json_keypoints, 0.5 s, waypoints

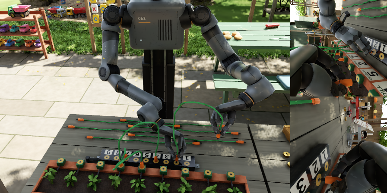R 596 115 73, 69 17 -70, -16 98 9, 5, tips 15 36 124, 25 59 125, 6 56 124, -14 43 56. L 609 276 231, 65 -24 -72, 29 95 -6, 3, tips 16 -37 123, 25 -60 125, 6 -52 124, -14 -43 56. Base. Camera 1343 85 879, -82 -10 -56, -10 99 -4
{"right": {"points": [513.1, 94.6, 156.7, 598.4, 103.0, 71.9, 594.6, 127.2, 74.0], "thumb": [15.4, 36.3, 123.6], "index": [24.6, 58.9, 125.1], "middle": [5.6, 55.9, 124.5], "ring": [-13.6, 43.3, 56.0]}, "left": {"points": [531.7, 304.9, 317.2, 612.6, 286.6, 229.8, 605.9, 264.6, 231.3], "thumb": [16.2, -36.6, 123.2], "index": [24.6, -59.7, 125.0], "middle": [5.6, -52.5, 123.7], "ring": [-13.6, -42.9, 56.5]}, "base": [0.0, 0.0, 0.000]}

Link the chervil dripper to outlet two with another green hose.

{"right": {"points": [512.8, 94.1, 147.2, 597.7, 104.8, 62.4, 594.6, 124.5, 64.2], "thumb": [18.4, 55.6, 116.4], "index": [23.6, 47.8, 121.1], "middle": [5.6, 47.9, 120.3], "ring": [-13.4, 42.5, 56.3]}, "left": {"points": [531.5, 304.8, 317.5, 612.1, 284.9, 230.2, 606.3, 265.8, 231.4], "thumb": [20.2, -62.3, 112.2], "index": [23.6, -45.6, 119.9], "middle": [5.6, -42.3, 118.0], "ring": [-13.4, -42.5, 56.6]}}
